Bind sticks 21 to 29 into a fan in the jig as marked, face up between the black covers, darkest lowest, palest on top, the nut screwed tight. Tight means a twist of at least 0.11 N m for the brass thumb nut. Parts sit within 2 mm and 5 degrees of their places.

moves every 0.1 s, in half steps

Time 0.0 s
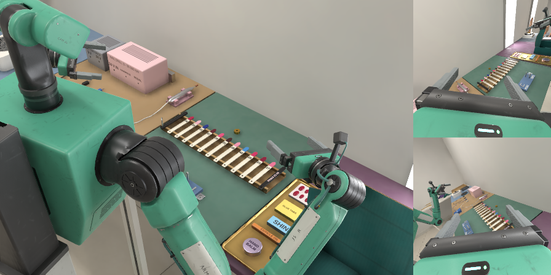C539 R550686475462514592591522534110e513743391 L419683575598519504497535406110e342751531

R498498499 L498498499
R495490496
R492476489
R487456481
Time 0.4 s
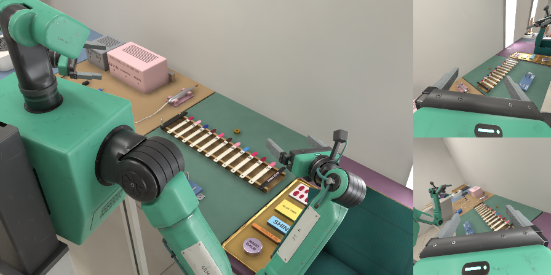C539 R549683474462514592591522534110e514743390 L419683575598520504497535406110e342751531

R481432471
R477418465
R476416462
R479430470
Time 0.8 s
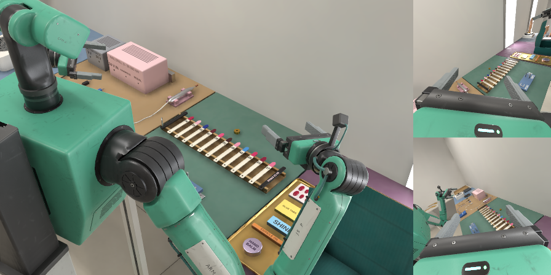C539 R545666466463514592592522534110e522736387 L419682575598520504497535406110e342751531

R485450480
R490472489
hold
hold
hold
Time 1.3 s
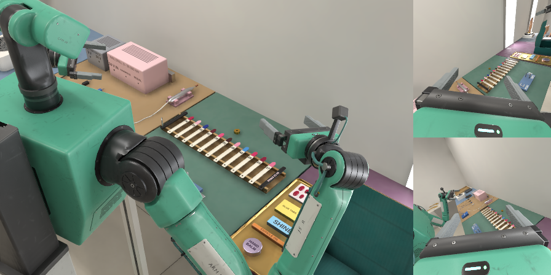C539 R544661464463514592591522534110e525733386 L419683575598520504497535406110e342751531

R498498499
hold
R496496498
hold
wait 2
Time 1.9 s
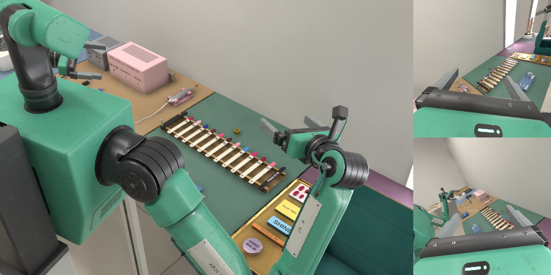C539 R544661464462514592591522534110e526733386 L419682575598520504497535406110e342751531

B497497494
B491489480
B483480462
B476473448
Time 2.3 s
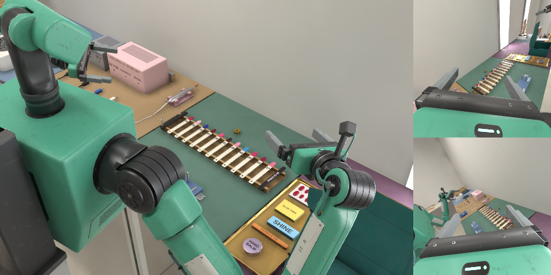C539 R547661447470514594594522527110e524733374 L431683567598519496490534407110e349751529

B472470442
B473471443
B478476452
B486483467
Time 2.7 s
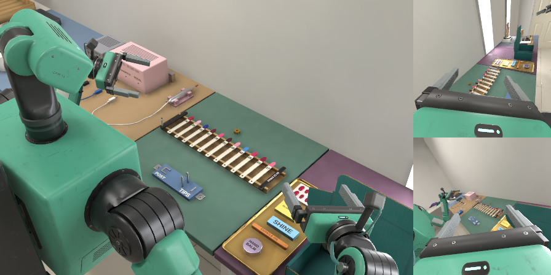C539 R550661407485513598597522512110e515733339 L455682544596520481475535410110e368751521

B494493485
hold
hold
hold
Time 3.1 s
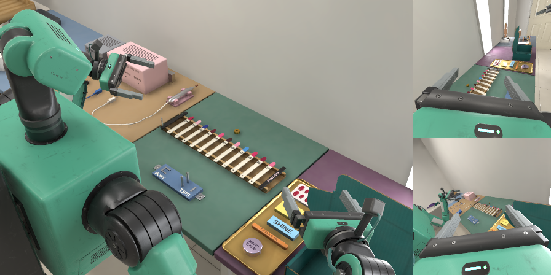C539 R550661406486514598597522510110e513733334 L456683545596519480474534410110e371751520

hold
hold
hold
hold
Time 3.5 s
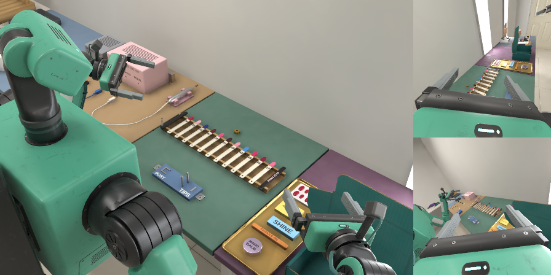C539 R550661405486513598597522510110e513733334 L457682544596520480474535410110e371751520

hold
L499498497
L506494496499500502500
L514490493498502504500
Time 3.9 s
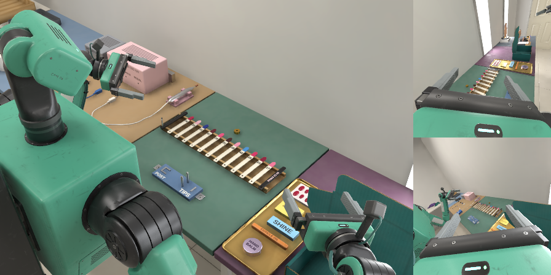C539 R550661405486513598597522510110e513733334 L458682543596520480474534410110e372750521

L522488491497502507500e504482533
L530486488494502508500e504476544
L536484484493502510500e506470552
L542484482493502514500e510462558
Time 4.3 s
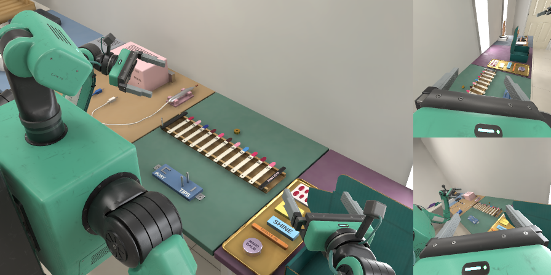C539 R550661405486514598597522510110e513733334 L466679540594527477470528409110e373746530

L545486479494500517500e509454564
L546490478493496519500e508448568
L547494480492494521500e506440571
L545498484493490523500e503430572
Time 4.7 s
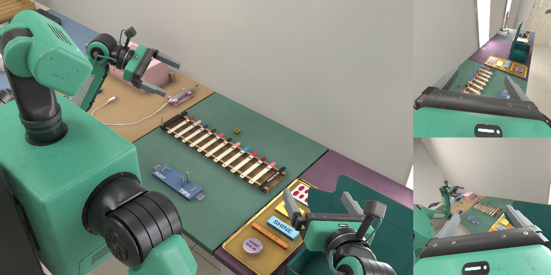C539 R550661405486514598597522510110e513733334 L477678536589540478469518407110e375734545

L541504488493486523500e500424571
L536512495495480524500e494418568
L531518506495476524500e490412564
L523524517496472522500e481408558
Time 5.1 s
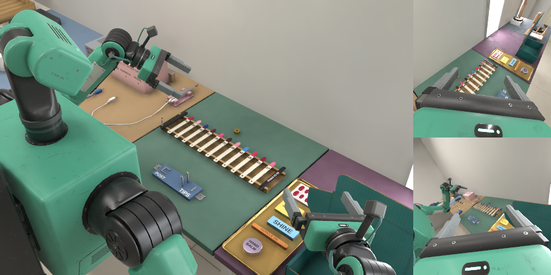C539 R550661405486514598597522510110e513733334 L485681536583555490482510402110e374716559

L515530529494466522500e478406551
L505532540495462520500e472406544
L495532553497460516500e466408535
L486530562497458512500e460414528
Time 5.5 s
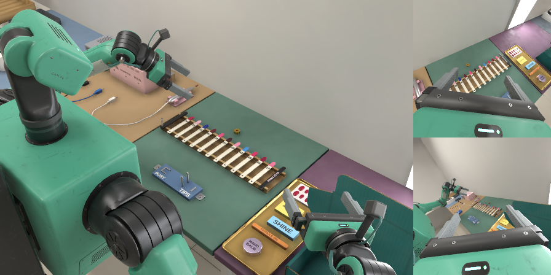C539 R550661405486514598597522510110e513733334 L486689546574566511509506401110e368696569

L478528569496458509500e457420520
L469526574497458505500e455428512
L464524576498458504500e455432507
L459522573497458501500e459438503
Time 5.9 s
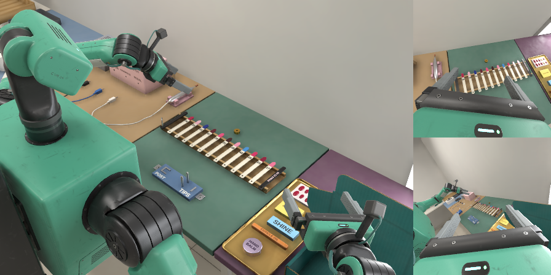C539 R550661405486514598597522510110e513733334 L479695562564570532540505409110e358680572

L456518570496462498500e457448497
L456514565497466496500e461458495
L456512559499468497500e469464494
L461510550499472497500e474474494
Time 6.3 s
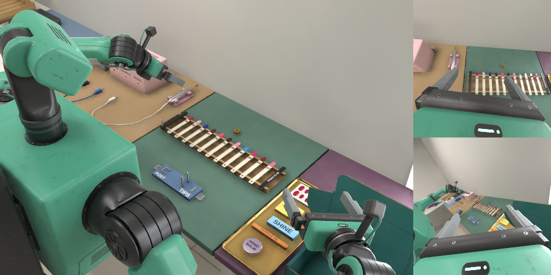C539 R550661405486514598597522510110e513733334 L470699577556569546562502422110e349670571

L466506539499478497500e478478494
L473504529499484497500e480486495
L480502519499490497500e486486496
L489502510499494497500
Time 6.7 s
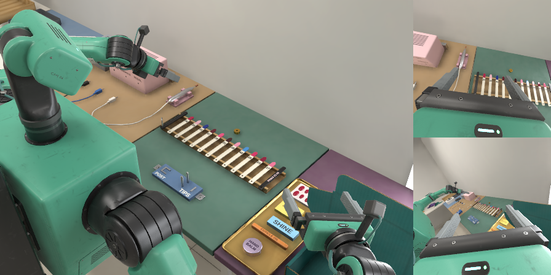C539 R550661405486514598597522510110e513733334 L465700583552568552570500429110e345666570

hold
hold
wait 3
L497498496
hold
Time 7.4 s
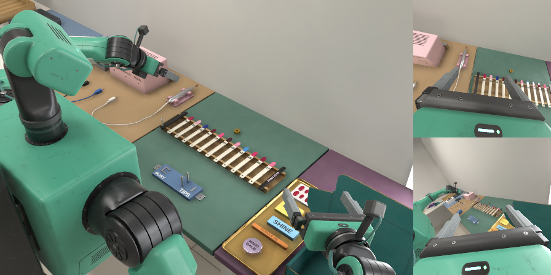C539 R550661405486514598597522510110e513733334 L465700582552568552571500429110e344665569

hold
hold
R498502499 L498502499
R498512499e500514500 L498512499e502514501
R496526498e500528500 L498526499e502530501
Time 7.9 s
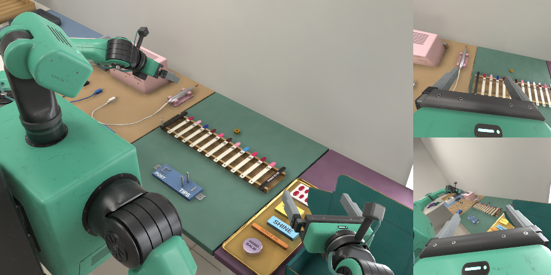C539 R550663405486514598597522510110e513734334 L465702582552568552571500429110e344667569

R498538499e500540500 L498538499e502540501
R498548499e495546502 L498546499e502544501
R499548497e495546502 L498546499e502544501
R498540499e500542500 L496542498e502542501
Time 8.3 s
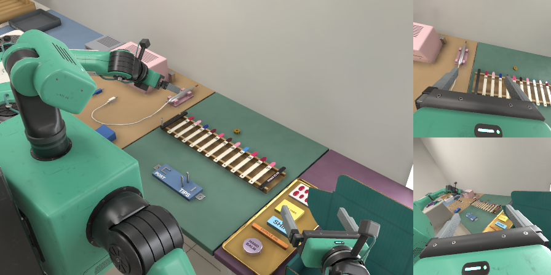C539 R550673405486513598597522510110e512744335 L465713582552568552571500429110e344676569

R498540499e500542500 L498540499e502542501
R496542498e500542500 L498540499e504542502
R498540499e503540499 L498538499e504542502
R498540499e503540499 L498540499e502544501
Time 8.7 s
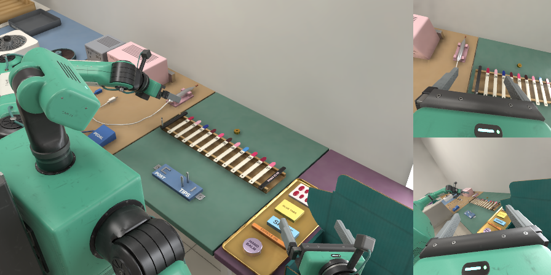C539 R550683405486514598597522510110e512753335 L465722582552568552571500429110e344685569

R498540499e500542500 L498542499e502544501
R498540499e500540500 L498540499e502542501
R498538499e502538501 L498536499e502540501
R499536497e503538499 L498536499e504540502
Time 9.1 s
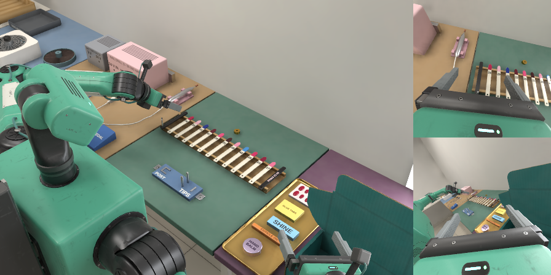C539 R550692405486514598597522510110e512762335 L465731582552568552571500429110e344694569

R499530497e508534497 L498530499e504538502
R498520499e511526496 L498518499e504530502
L499506497
hold
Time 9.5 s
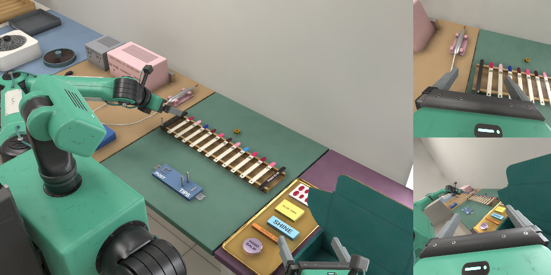C539 R550695405486514598597522510110e513768334 L465734582552568552571500429110e344700569

R496498498
hold
hold
L498502499500500500460
L498508499500500500460
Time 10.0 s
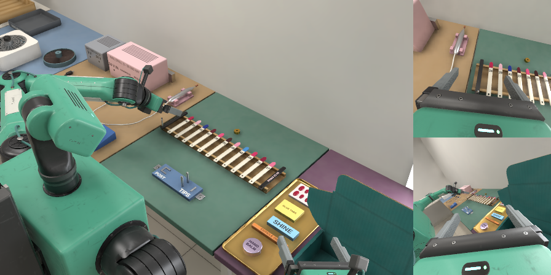C539 R550695405486514598597522510110e513768334 L465735582552568552571500429100e344700569

L498516499500500500460
L496520500500500500460
L496522500500500500460
L496524498
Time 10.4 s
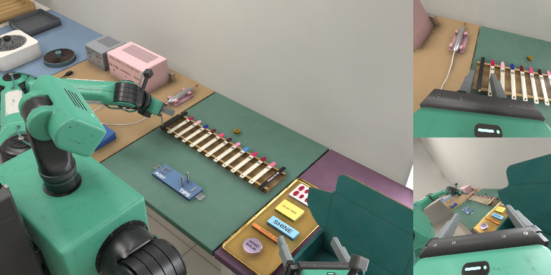C539 R550695405486514598597522510110e513768334 L464739582552568552571500429030e344702569

L498526499500502500500
L498526499
L496526498
L498524499
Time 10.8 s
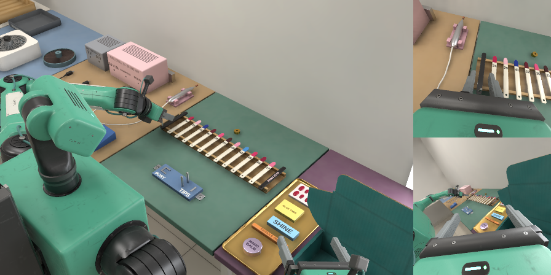C539 R550695405486514598597522510110e513768334 L464745582552568551570500429030e343704569

L498524499
L498522499
L498516499
L498510499502500501479
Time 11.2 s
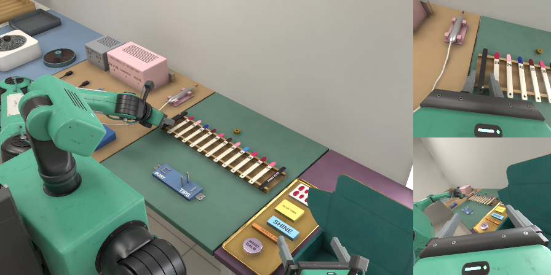C539 R550695405486514598597522510110e513768334 L464750582552568551570500429030e343705569

L498506499
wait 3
L498500499500500500496
hold
hold
L499492497500502500500
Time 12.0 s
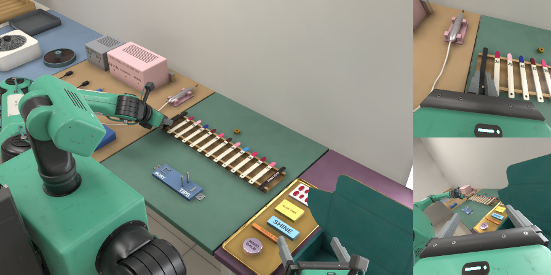C539 R550695405486514598597522510110e513768334 L464751582552568552570500429013e344706569

L500482496500504500500
L503462484500516500500
L507448468501530498500e477474493
L510444451502546496500
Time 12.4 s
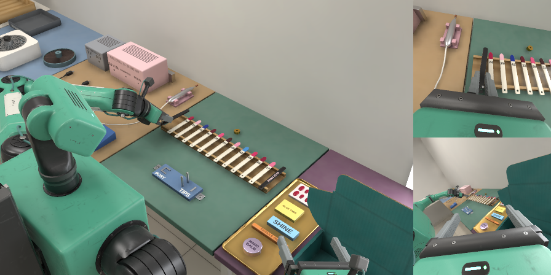C539 R550695405486514598597522510110e513768334 L465744579558568545561500421013e341703568

L511450439502558496500
L512466428501562498500
L512482419499562497500
L513492413500562496500
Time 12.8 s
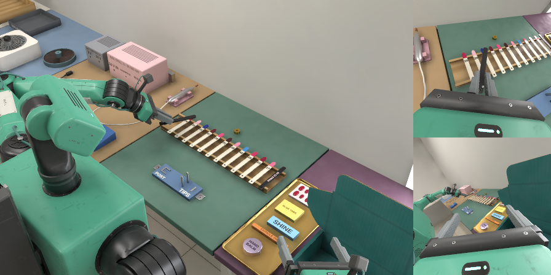C539 R550695405486514598597522510110e513768334 L468737564573567516521500402013e335700565

L513496407500564496500
L511498397499564497500
L511500392499562497500e529498514
L509500387499562497500
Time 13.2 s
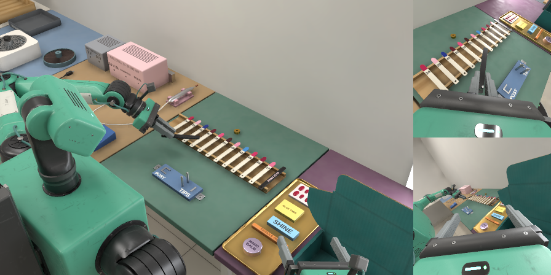C539 R550695405486514598597522510110e513768334 L470736542574565480475500403013e338700567

L510498385499560497500
L509500389499556497500
L504502398498550499500
L502504426498538499500
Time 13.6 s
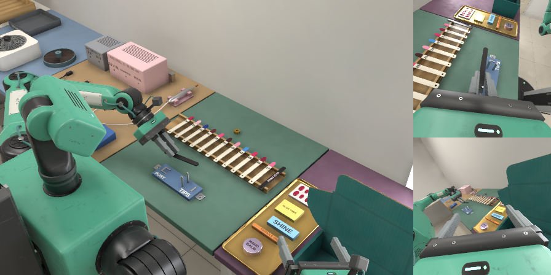C539 R550695405486514598597522510110e513768334 L472736519560563451438499422013e350702571

L502508454498524499500
L500510478
L499506493
hold
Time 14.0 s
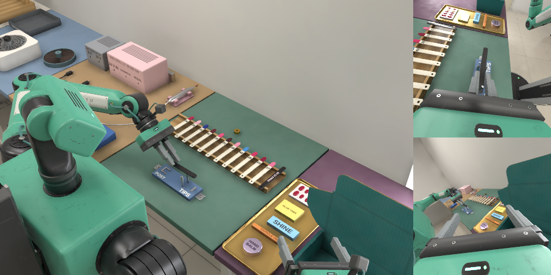C539 R550695405486514598597522510110e513768334 L473738512555563445430499429013e354704572

L497500501
hold
L498500499
hold
L501504498
L502512496502500501500
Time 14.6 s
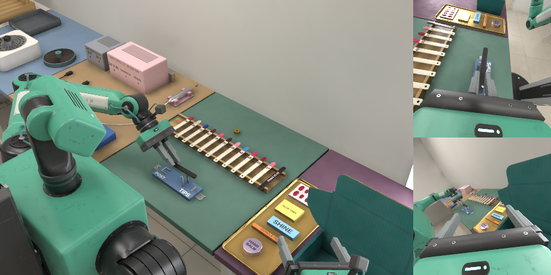C539 R550695405486514598597522510110e513768334 L473739512555563445430499429013e354705572

L502528496
L501538498
L498540499
L497536501e503506499
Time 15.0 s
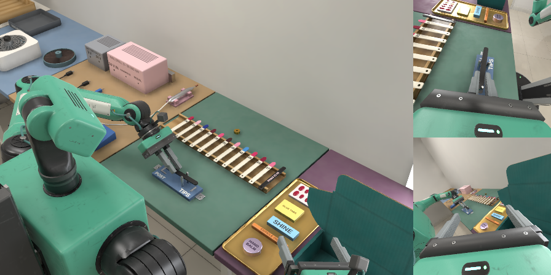C539 R550695405486514598597522510110e513768334 L473746512555563445430499429013e355708572

L497528501e503504499
L498518499
L497510501
L496504503
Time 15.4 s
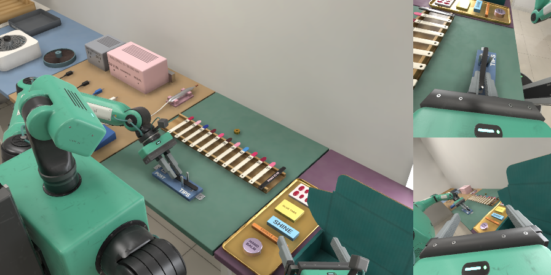C539 R550695405486514598597522510110e513768334 L473751512555563445430499429013e355708572

L492500507
L489498510
L485498513
L483498516
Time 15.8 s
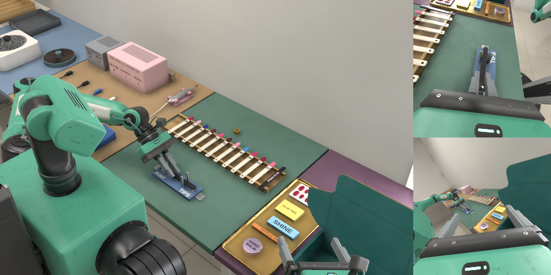C539 R550696405486513598597522510110e513768334 L471751514554563445430499429013e352708571

L487500514502500501500
L491500509504500502500
L496500505505500503500
L498500504506498505500
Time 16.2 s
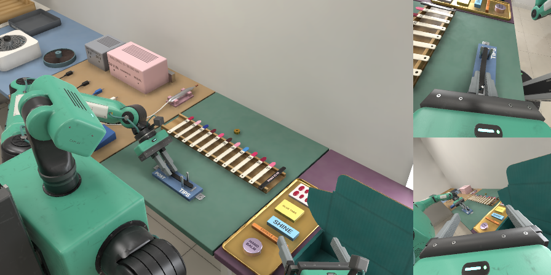C539 R550695405486514598597522510110e513768334 L469751516553565446429499429013e351708571

L499502502505498504500
L500502500504500502517
hold
L498500499502500501500
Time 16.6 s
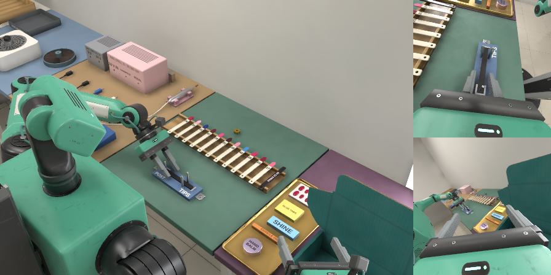C539 R550695405486514598597522510110e513768334 L470752516552568448430499429030e352707571

hold
hold
hold
L498488499
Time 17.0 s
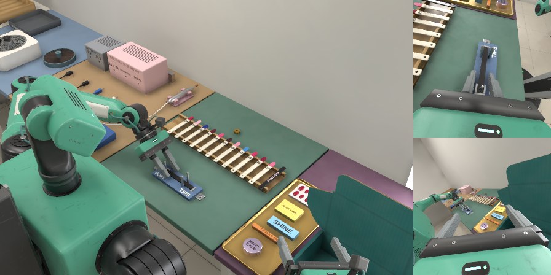C539 R550695405486514598597522510110e513768334 L469752516552568448430500429030e352707571

L498478499
L498462499
L500450500500498500500
L505446503500488500500
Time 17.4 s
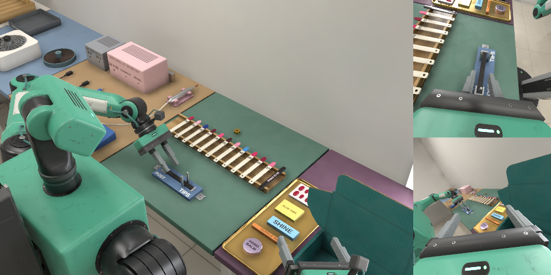C539 R550695405486514598597522510110e513768334 L470745516552568449430500428030e352705572

L514450509498476499500
L525462516498462499500
L533476524500448500500e509478504
L539488530500440500500e521480508
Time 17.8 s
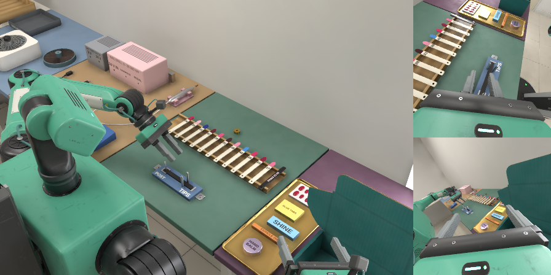C539 R550695405486513598597522510110e513767334 L475737520564568465452499412030e353700572

L541496530500438500500
L542498533500438500500
L543498536501438498500
L544498538499436497500
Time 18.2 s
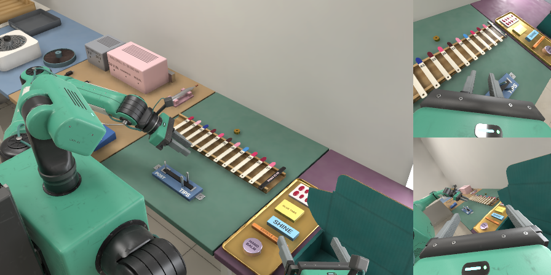C539 R550695405486514598597522510110e513767334 L484736527573569497496500400030e363700574

L546498539499436497500
L547502540500436500500e607512504
L547510540500436500500e608510501
L547522540500438500500e607516493
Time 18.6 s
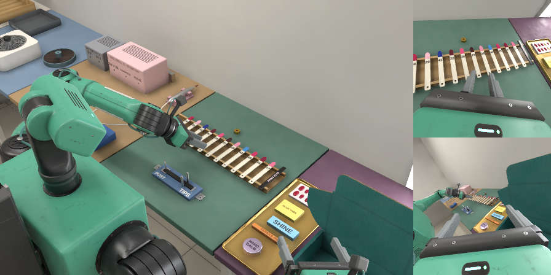C539 R550696405486514598597522510110e513768334 L495737536567568531542500409030e384704576

L544532538500444500500
L531530528502458501500
L518522518502472501500
L506510510500486500500
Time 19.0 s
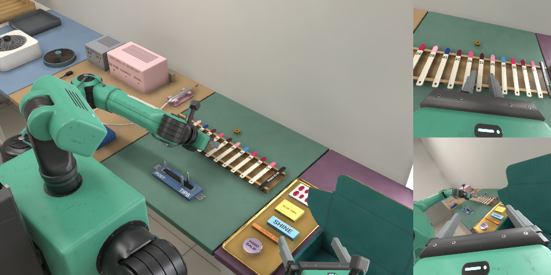C539 R550696405486514598597522510110e513768334 L503743542553567551569500427030e401708573

hold
hold
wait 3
L497500501
L496500503
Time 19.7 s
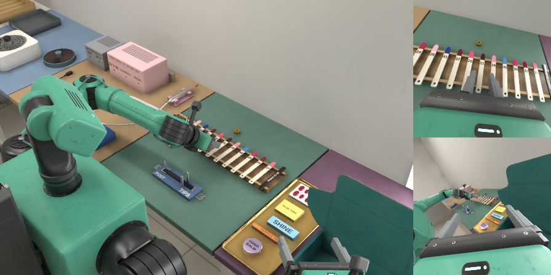C539 R550696405486513598597522510110e513768334 L503744543553568552570500429030e402708573

hold
hold
hold
L498504499
L498512499
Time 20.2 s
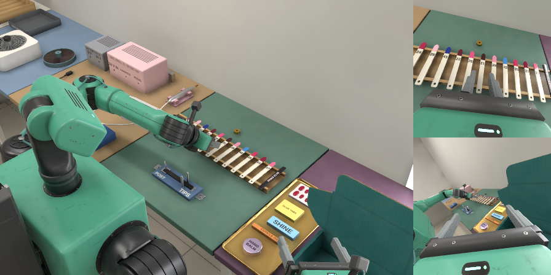C539 R550696405486513598597522510110e513768334 L503744543553568552570500429030e401709573

L499522502
L499528502
L497524501
L497516501500500500479
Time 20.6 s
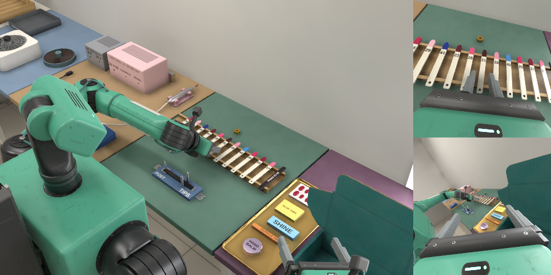C539 R550696405486514598597522510110e513768334 L503750543553568552570500429030e401712572

L497508501
L498502499
L498502499
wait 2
L498496499
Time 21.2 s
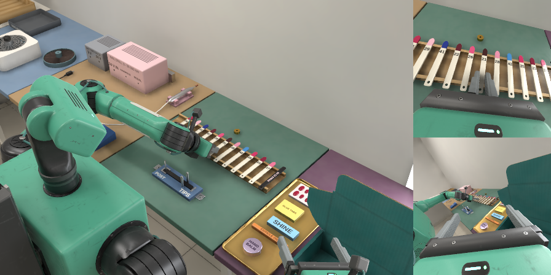C539 R550696405486513598597522510110e513768334 L503751543553568552570500429013e401712572

L496484498500504500500
L491464491500516500500
L485448486500530500500e456462514
L476442480501544498500e433460515
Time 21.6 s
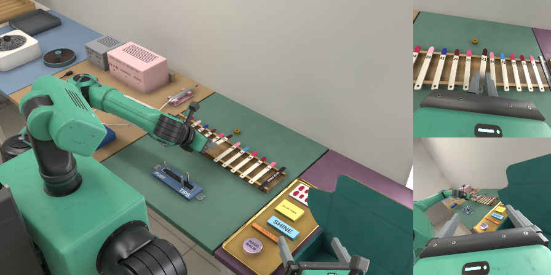C539 R550695405486513598597522510110e513768334 L501743541560568543558501418013e396708574

L473446474501556498500e414464514
L468464469498560499500e410472508
L463480467498560499500e411480502
L459490465500562500500
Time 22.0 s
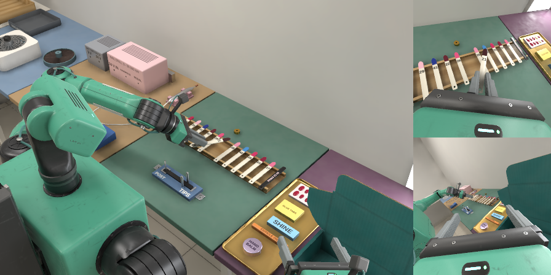C539 R550696405486513598597522510110e513768334 L494736534572568512517500401013e377701576

L455496463500562500500
L452500462498562499500
L448500460500562500500
L446500459500562500500
